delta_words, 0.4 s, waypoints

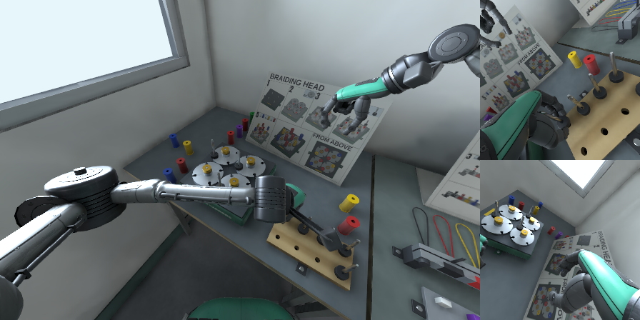R 266 249 378, 0 100 -1, -70 1 72, 37, tips 15 21 124, 24 73 125, 6 73 125, -10 40 66, -21 39 59. L 129 424 207, 0 100 0, -67 0 -74, 19, tips 15 -30 124, 24 -64 125, 6 -64 124, -10 -40 61, -21 -40 55. Base. Head 1 36. Camera 469, 0 71 71, 100 0 0

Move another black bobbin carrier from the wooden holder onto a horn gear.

R right 0 open 1t500500500m500500500r500500500l500500500 L left 30 up 60 away 23 ccw 5 close 15t503481494i498512496m500507497r500499497l500499497 B500500500 E501500
